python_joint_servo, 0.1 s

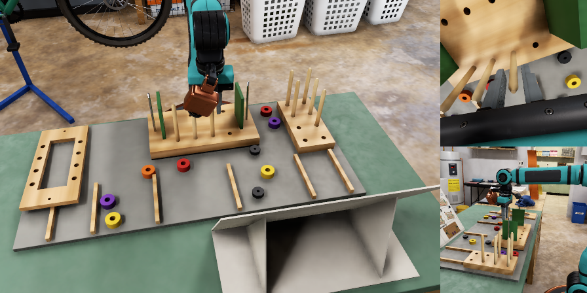R joints -4 -13 108 0 85 4, 519 31 142, 0 0 -100, 0 100 0, 24. Camera 1290 29 749, -72 2 -70, 4 100 -1
arm.servo_j([-0.067, -0.233, 1.890, 0.000, 1.480, 0.066])
arm.gripper.move(0.024)

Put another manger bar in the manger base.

pass
